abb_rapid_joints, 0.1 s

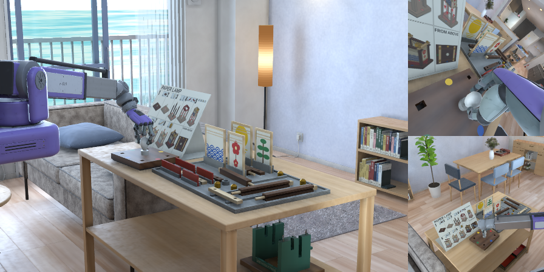R joints -35 80 242 -36 -90 107, 689 312 870, 1 0 -100, 37 -93 0, 31, tips 11 22 122, 25 67 123, 6 69 123, -8 28 64, -17 31 56. Torso joints 696. Base. Camera -584 -1742 1399, 60 78 -21, 79 -61 -1
MoveAbsJ [-35.1,80.1,241.8,-36.0,-89.7,107.0], vmax, fine, tool0;
g_MoveTo 31.1;
Set_thumb [11.1,21.9,122.1];
Set_index [24.6,66.7,123.5];
Set_middle [5.5,69.2,122.9];
Set_ring [-8.4,28.4,64.4];
Set_little [-17.4,31.0,56.1];
Set_torso [695.6];
Set_base [0.0,0.0,0.0];

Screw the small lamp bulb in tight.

MoveAbsJ [-35.1,80.1,241.6,-36.0,-89.7,107.1], vmax, fine, tool0;
g_MoveTo 39.1;
Set_thumb [12.6,17.5,121.6];
Set_index [24.1,73.7,123.0];
Set_middle [5.5,75.2,122.9];
Set_ring [-7.8,28.9,66.5];
Set_little [-17.0,30.5,58.6];
